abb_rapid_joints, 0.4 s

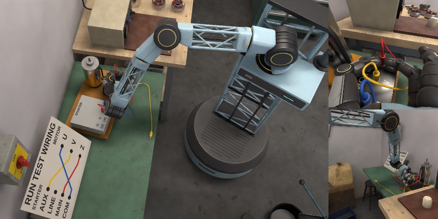R joints 65 85 34 73 78 -101 61, 381 -682 99, -78 -54 -32, -58 82 2, 5, tips 0 -17 159, 30 95 176, 0 12 161, -30 94 177. Torso joints 680. Base. Camera 1131 -17 1690, -40 -19 -90, -53 84 6
MoveAbsJ [64.9,85.1,33.5,72.6,78.4,-100.8,61.4], vmax, fine, tool0;
g_MoveTo 5.4;
Set_thumb [0.0,-17.1,159.4];
Set_index [30.3,94.8,176.0];
Set_middle [0.0,11.7,161.4];
Set_ring [-30.3,94.0,176.6];
Set_torso [680.5];
Set_base [0.0,0.0,0.0];

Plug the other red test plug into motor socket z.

MoveAbsJ [64.6,86.1,33.2,71.6,78.3,-100.6,61.4], vmax, fine, tool0;
g_MoveTo 0.0;
Set_thumb [0.0,-3.0,150.4];
Set_index [30.3,93.8,176.9];
Set_middle [0.0,-9.3,147.4];
Set_ring [-30.3,95.0,176.6];
Set_base [0.2,0.0,0.0];
